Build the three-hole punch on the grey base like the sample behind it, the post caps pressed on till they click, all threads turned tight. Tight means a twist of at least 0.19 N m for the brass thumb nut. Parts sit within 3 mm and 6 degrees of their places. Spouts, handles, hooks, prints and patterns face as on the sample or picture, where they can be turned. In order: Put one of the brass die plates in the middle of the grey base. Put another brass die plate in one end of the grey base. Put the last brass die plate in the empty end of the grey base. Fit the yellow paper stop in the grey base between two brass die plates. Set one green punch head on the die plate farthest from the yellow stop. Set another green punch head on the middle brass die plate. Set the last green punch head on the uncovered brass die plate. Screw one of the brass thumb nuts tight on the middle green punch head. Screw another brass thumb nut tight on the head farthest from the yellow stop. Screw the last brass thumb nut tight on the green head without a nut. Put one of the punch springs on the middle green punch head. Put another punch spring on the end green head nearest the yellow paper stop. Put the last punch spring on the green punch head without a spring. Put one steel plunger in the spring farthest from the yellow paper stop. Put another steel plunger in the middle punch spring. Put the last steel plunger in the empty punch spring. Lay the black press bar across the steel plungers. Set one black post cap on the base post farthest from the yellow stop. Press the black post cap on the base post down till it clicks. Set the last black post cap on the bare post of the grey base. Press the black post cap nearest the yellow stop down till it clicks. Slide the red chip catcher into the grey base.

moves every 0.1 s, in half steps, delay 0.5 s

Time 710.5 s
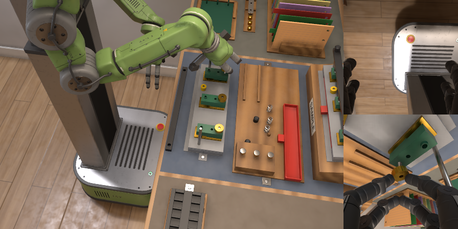C556 R543692431549581531447499585014t519484646i518514646m482503645r482492645e440663396 L482772490500600500483500401126t518574647i518426647m482426647r482574647e435656519

R501500492516544505500
R499500492518546502500t500508497m500489494r500511495
R497500492516544501500m500490495r500510495
R497500494516540501500
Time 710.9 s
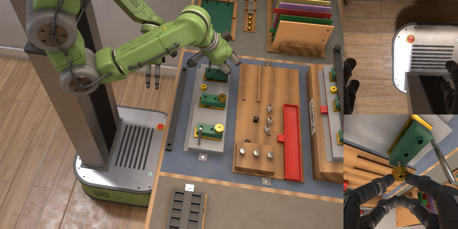C556 R544692430552582526465492593014t519484646i518514646m482503645r482492645e440663395 L482772490500600500483500401126t518574647i518426647m482426647r482574647e435656519

R497502494514534499500
R498502496510526499500
R498500496506518499500
hold
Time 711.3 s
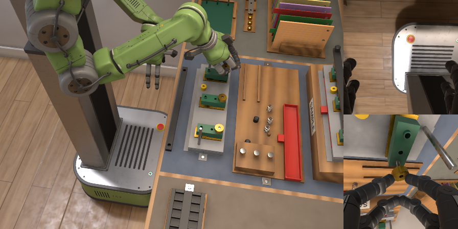C556 R544691428556580519496480598014t519484646i518514646m482503645r482492645e438663394 L482772490500600500483500401126t518574647i518426647m482426647r482574647e435656519

hold
R500500500
hold
hold
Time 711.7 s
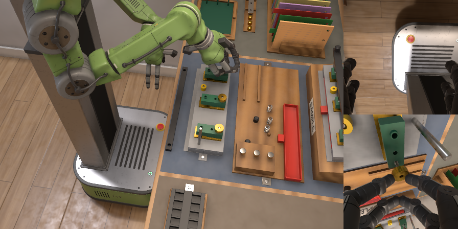C556 R544692427560579513518471594014t519485646i518514646m482503645r482492645e437662392 L482772490500600500483500401126t518574647i518426647m482426647r482574647e435656519

hold
R500502500
R500504500
R500506500
R500508498
R500510498
R500510500
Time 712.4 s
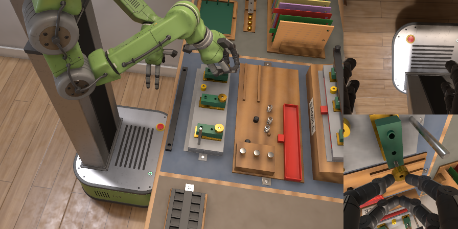C556 R544692427561579512520471594014t519485646i518514646m482503645r482492645e437662392 L482772490500600500483500401126t518574647i518426647m482426647r482574647e435656519

R500510500
R500508500
hold
Rt500509497i500485494m500488494r500513495
